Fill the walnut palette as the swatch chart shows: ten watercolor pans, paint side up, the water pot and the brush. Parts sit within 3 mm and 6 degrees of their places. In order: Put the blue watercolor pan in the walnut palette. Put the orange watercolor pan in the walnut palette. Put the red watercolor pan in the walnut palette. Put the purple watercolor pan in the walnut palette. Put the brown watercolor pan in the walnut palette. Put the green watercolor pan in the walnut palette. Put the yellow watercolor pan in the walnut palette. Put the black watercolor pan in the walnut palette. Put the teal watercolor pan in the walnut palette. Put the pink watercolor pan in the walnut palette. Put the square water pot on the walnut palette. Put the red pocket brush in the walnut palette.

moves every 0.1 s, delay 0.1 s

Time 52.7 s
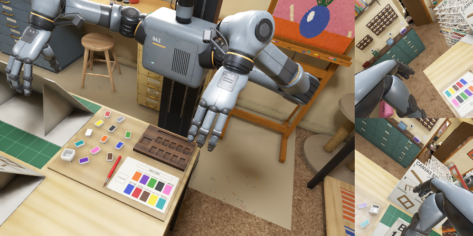C544 R421613392499600500456500410096t517487622i529606624m506607625r482607621e399599489 L533597350501600500543500590096t517513622i529394623m506393625r482393621e612602401

hold
Rm500498500
Rm500481499r501490501
Rm500456486r504458495
Ri500499500m500445464r505437468
Rm500459457r504449449
Rr501477454
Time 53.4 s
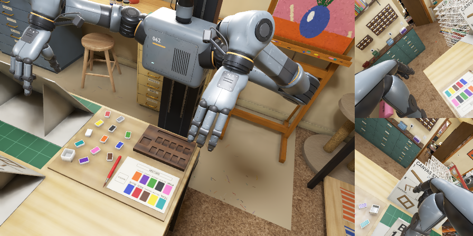C544 R421613392499600500456500410075t517487622i529605624m506553600r487551603e399599489 L533597350501600500543500590096t517513622i529394623m506393625r482393621e612602401

hold
Rm500499494r500500492
Ri500499501m500500495
R505500498t500506502i499489502
R513499495t500511502i498484502
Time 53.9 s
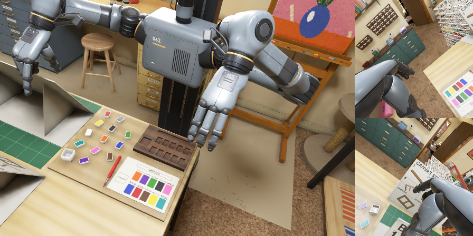C544 R421613392499600500456500410070t517487622i529604624m506544576r487540567e399599489 L533597350501600500543500590096t517513622i529394623m506393625r482393621e612602401

R525502492500501500500t500512501i499487500
R536507489t500512500i499491499
R543515488500502500500t500510500i499490500
R547522489500503500500t500512500i499488500
R547528492500503500500t500512500i499488500
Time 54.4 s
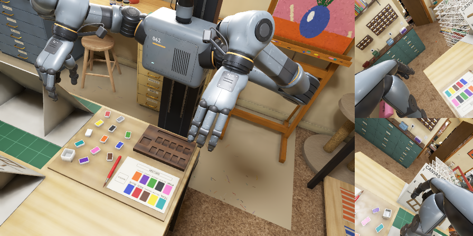C544 R439617388500600500454500411042t517505624i527583625m506544575r487540567e402599480 L533597350501600500543500590096t517513622i529394623m506393625r482393621e612602401

R546531493500503500500t500510500i500495500
R544534495500504500500t500509500i500496500
R542536496500504500500t500501500i500494499r500500499
R540539497500504500500t501514497i499481495m500500497r500500497
R538541499500504499500t500501500i500500501m500500501r500501500
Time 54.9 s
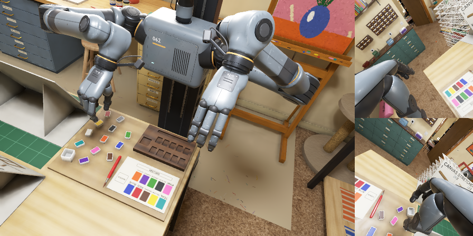C544 R463635385499600500448500415023t517518624i526571624m506544575r487540566e408603465 L533597350501600500543500590096t517513622i529394623m506393625r482393621e612602401

R534544501500504499500t500508499i500497500m500500499r500501500
R530546503499504500500t499496501i501510502m500500501r500500502
R520546506499504500500e509521487
R508544511500504500500m500500501e502523497
R496534512500503500500
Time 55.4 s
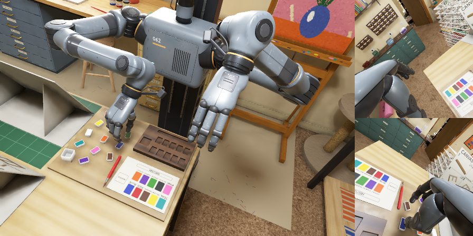C544 R478660387500600500442500419020t517521623i526572625m506544574r487540567e416612454 L533598350501600500543500590096t517513622i529394623m506393625r482393621e612602401

R488520511
R488508507
R494502503
hold
hold
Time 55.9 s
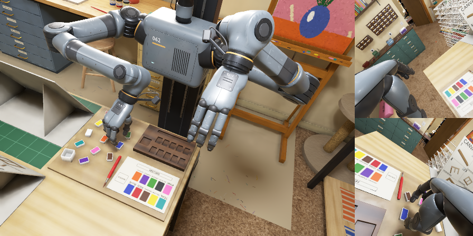C544 R474667391500600500440500420022t516520624i526573625m506544575r487540567e412616457 L533597350501600500543500590096t517513622i529394623m506393625r482393621e612602401

R500500500
R499503501
R498506501
R498507501500501500500
R498507500
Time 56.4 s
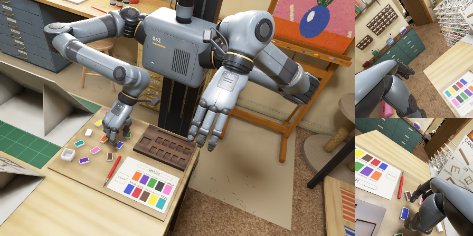C544 R473669391500600500440500420022t516520624i526573625m506544575r487540567e412617458 L533597350501600500543500590096t517513622i529394623m506393625r482393621e612602401

R498508500
R498508501
R498507501
R498507501
R499509500
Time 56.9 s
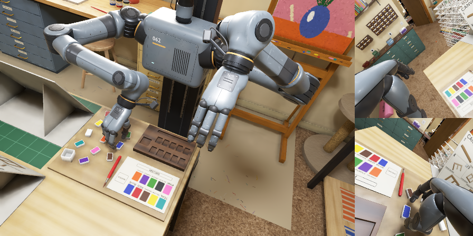C544 R472673391500600500440500420022t516520624i526573625m506544575r487540567e412618458 L533597350501600500543500590096t517513622i529394623m506393625r482393621e612602401

R500511500
R501507500
R500502500
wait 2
Rt501504500i500497500
Rt500506500i499495500
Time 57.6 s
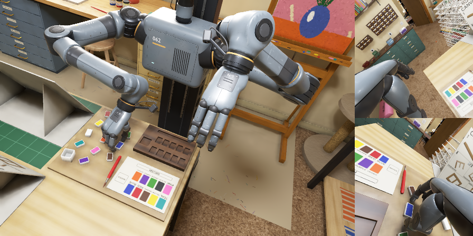C544 R472677391500600500439500420022t516520624i526573625m506544575r487540567e412620459 L533597350501600500543500590096t517513622i529394623m506393625r482393621e612602401

hold
Rt500505500i500495500
Rt500499500i500499500
Rt501503499i500496499m500500499r500500499
R500499500t501506498i500494498m500500497r500500497
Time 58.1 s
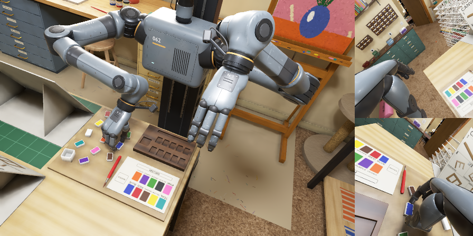C544 R472677391500600500439500420014t517525624i525568625m506544575r487540567e412620459 L533597350501600500543500590096t517513622i529394623m506393625r482393621e612602401

R502494500
R505488500t501507499i500494499m500500497r500500497
R516486498500499499500m500500497r500500497
R528487496m500500497r500500497
R540489493501498500500m500500497r500500497
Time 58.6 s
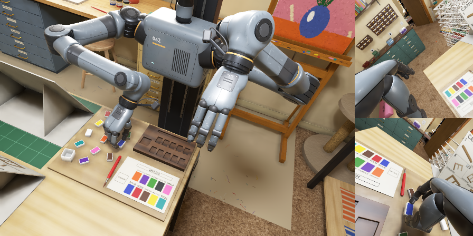C544 R475673391500600500440500420013t517526623i525567625m506544571r487540563e413619457 L533597350501600500543500590096t517513622i529394623m506393625r482393621e612602401

R547492492501497501500
R546496493m500500497r500501498e532502471
R539499494499498500500e529506478
R528502496e522503485
R518503498m500501499r500501499e514503491 L499499501
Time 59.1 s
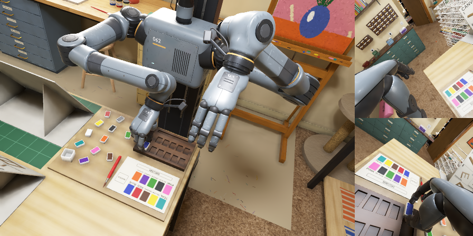C544 R498669388500600500443500418013t517526623i525567625m506544566r487541559e429619442 L533598350501600500543500590096t517513622i529394623m506393625r482393621e612602401

R510503499500499499500e507504496
Re502501499
hold
hold
hold
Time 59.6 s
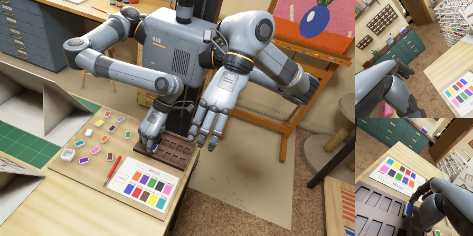C544 R503670387500600500444500417013t517526623i525567625m506545565r487542558e434620440 L533597350501600500543500590096t517513622i529394623m506393625r482393621e612602401

hold
R499502501500502500500
R499504501500503500500
R499505501
R499504500
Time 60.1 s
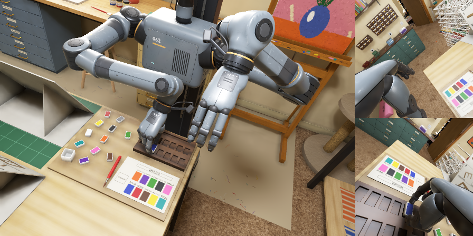C544 R503671387501600500442500419013t517526623i525567625m506545565r487542558e434620440 L533597350501600500543500590096t517513622i529394623m506393625r482393621e612602401

R500503500
R500503500
hold
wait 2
Rt500503499i500497499
Rt500501500i500499500
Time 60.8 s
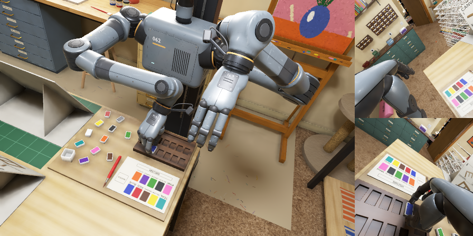C544 R503673387500600500442500419013t517526623i525567625m506545565r487542558e434621440 L533597350501600500543500590096t517513622i529394623m506393625r482393621e612602401

Rt500499500i500501500
Rt500498500i500502500
Rt500498500i500503500
Rt500497500i500503500
Rt500497500i500503500
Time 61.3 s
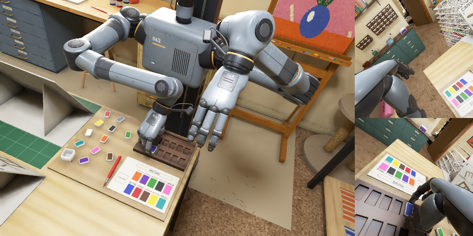C544 R503673387500600500442500419017t516524623i526570625m506545565r487542558e434621440 L533597350501600500543500590096t517513622i529394623m506393625r482393621e612602401

hold
Rm500499505r500499504
Rt501499500m500499507r500499505
R498497501m500499507r500499506
R495491502m500500504r500499504
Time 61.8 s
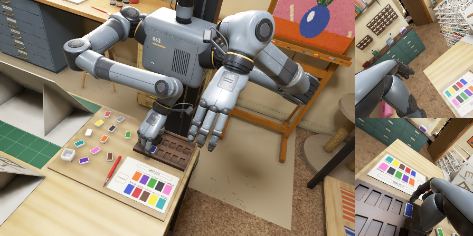C544 R502673387500600500442500419021t517521623i526572625m506544571r487541562e434621440 L533597350501600500543500590096t517513622i529394623m506393625r482393621e612602401

R486488504500499500500t500499500m500500503r500499503
R472490507500498500500r500500502
R460494510500498500500
R452497512500498500500e462498534
R448500513500497500500
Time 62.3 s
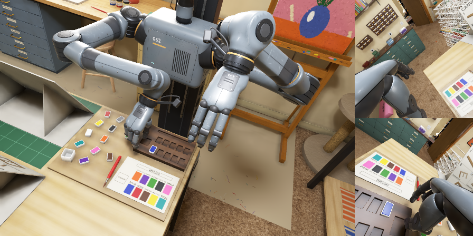C544 R489668390500600500444500417021t517520623i526572625m506544575r487540567e423617447 L533597350500600500543500590096t517513622i529394623m506393625r482393621e612602401

R448502512500497500500
R451503512500497500500
R456505511500498501500
R465507509501498501500
R476508506
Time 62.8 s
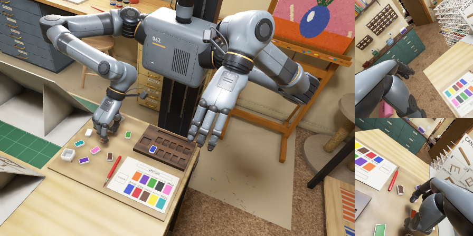C544 R462670396500600500448499415021t517520623i526572625m506544575r487540567e405616469 L533597350501600500543500590096t517513622i529394623m506393625r482393621e612602401

R486507503
R494503501500500500500
hold
hold
hold
R501504500
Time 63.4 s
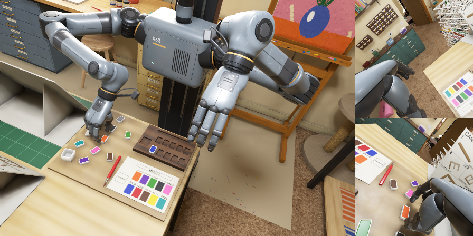C544 R457672397500600500449500414021t517520623i526572625m506544575r487540567e401615476 L533597350501600500543500590096t517513622i529394623m506393625r482393621e612602401

R501507500
R501510500
R500511500
R500507500
hold
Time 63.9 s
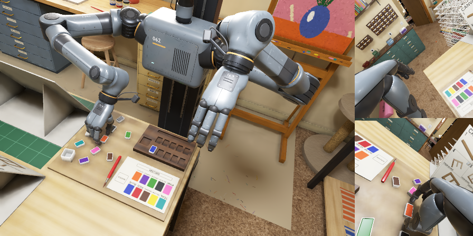C544 R457677397500600500449500414021t517520623i526572625m506544575r487540567e402617475 L533597350501600500543500590096t517513622i529394623m506393625r482393621e612602401

hold
Rt500503500i500497500
Rt500505500i500495500
Ri500495500
Rt500504500i500495500
R500500501t500504500i500495500
Rt500502499i500497499
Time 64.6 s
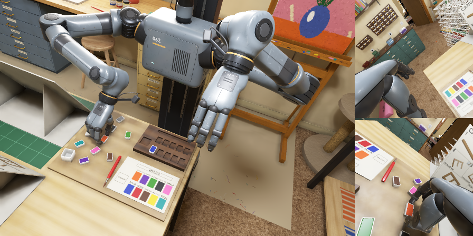C544 R458677397500600500449500414015t517524624i525568625m506544575r487540567e402617475 L533597350501600500543500590096t517513622i529394623m506393625r482393621e612602401

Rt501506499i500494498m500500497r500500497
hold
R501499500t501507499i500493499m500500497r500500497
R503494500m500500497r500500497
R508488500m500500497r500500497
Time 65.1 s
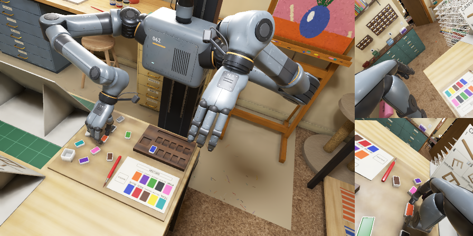C544 R458677397500600500449500414013t517525623i525566625m506544572r487540564e402617475 L533597350501600500543500590096t517513622i529394623m506393625r482393621e612602401

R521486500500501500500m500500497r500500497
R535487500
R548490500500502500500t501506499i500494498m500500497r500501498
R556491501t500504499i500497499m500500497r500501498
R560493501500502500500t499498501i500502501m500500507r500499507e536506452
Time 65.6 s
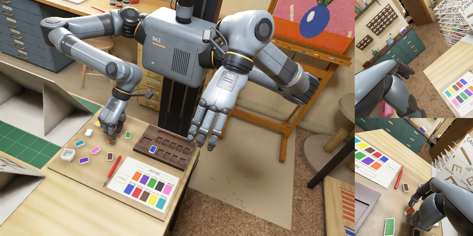C544 R472670398500600500447500415004t518531622i525559624m506544568r487541560e408617464 L533597350501600500543500590096t517513622i529394623m506393625r482393621e612602401

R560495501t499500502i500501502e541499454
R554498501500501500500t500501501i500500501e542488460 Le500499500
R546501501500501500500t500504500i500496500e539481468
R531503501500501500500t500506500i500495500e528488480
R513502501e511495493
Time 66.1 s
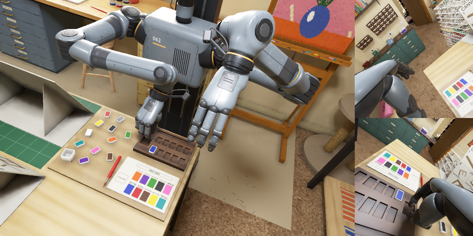C544 R502668399500600500445500417002t517533624i525559625m506544574r487540567e430613442 L533597350501600500543500590096t517513622i529394623m506393625r482393621e612602401

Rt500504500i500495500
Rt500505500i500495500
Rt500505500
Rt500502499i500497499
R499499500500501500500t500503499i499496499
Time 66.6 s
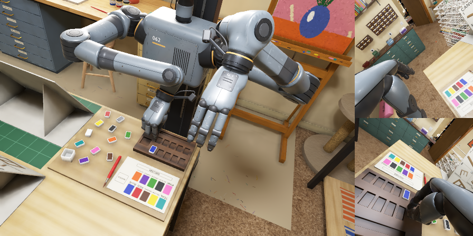C544 R505669399500600500445500417000t517540624i524553625m506544575r487540567e433612440 L533597350501600500543500590096t517513622i529394623m506393625r482393621e612601401

R493495500500503500500t500496500i500503500e498488502
R484492500500507500500t500487501i501514501e494482505
R470494500500514500500t500481500i502518500e488478510
R457498499500521500500i502521500e483482514
R449502499501524500500i501511499e483484516
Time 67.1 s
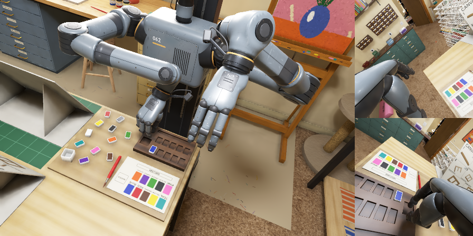C544 R498667399500600500435500424007t517529624i525562626m506544575r487540567e430605443 L533597350501600500543500590096t517513622i529394623m506393625r482393621e612601401

R446505499501525500500e481488518
R449507499500525500500e483496516
R455509499500522501500
R467509499501516501500
R480509499501510501500
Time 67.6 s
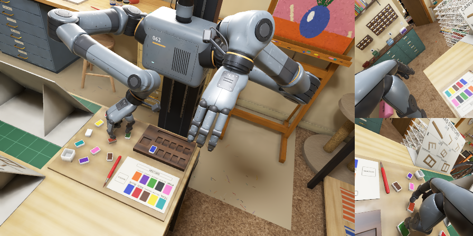C544 R471670398500600500409500459021t516520624i526573625m506544575r487540567e420601451 L533597350501600500543500590096t517513622i529394623m506393625r482393621e612601401

R491506500
R497501500500501500500
hold
hold
R500504501
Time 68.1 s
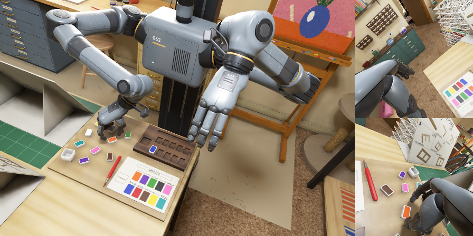C544 R465672397500600500405500468021t516520624i526573625m506544575r487540567e418603452 L533597350501600500543500590096t517513622i529394623m506393625r482393621e612601401

R499507501
R499510501
R500511500
R500507500
hold
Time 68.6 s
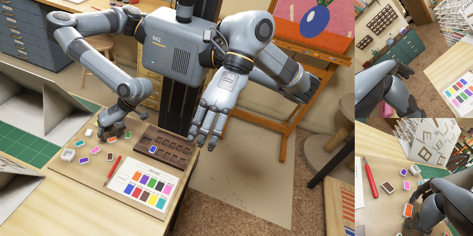C544 R465676398500600500405500468021t516520624i526573625m506544575r487540567e418605452 L533597350501600500543500590096t517513622i529394623m506393625r482393621e612601401

hold
Rt501504500i500496500
Rt500506500i499494500
Rt500506500i499494500
Rt500505500i500494500
Rt501501499i500497499
